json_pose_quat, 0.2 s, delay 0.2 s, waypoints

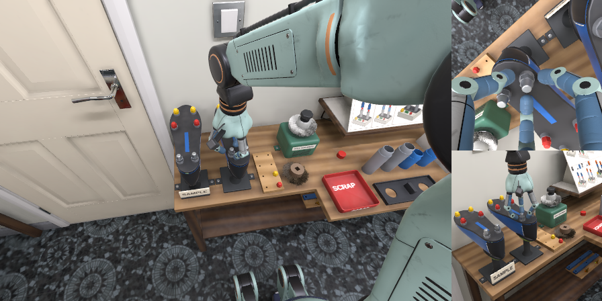R 397 126 205, 0 -1 -100, 93 37 0, 33, tips 0 -25 147, 21 12 146, -21 12 146. Base. Head -9 52. Camera 55 198 647, 61 -10 -79, -16 -99 0
{"arm": {"position": [0.397, 0.126, 0.205], "rotation": [0.001, 0.561, 0.828, -0.003], "gripper": 0.033, "thumb": [0.000, -0.025, 0.147], "index": [0.021, 0.012, 0.146], "middle": [-0.021, 0.012, 0.146]}, "base": [0.000, 0.000, 0.000], "head": [-0.160, 0.908]}

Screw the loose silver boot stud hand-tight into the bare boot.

{"arm": {"position": [0.377, 0.112, 0.281], "rotation": [0.003, 0.363, 0.932, -0.001], "index": [0.022, 0.011, 0.146], "middle": [-0.022, 0.013, 0.146]}}
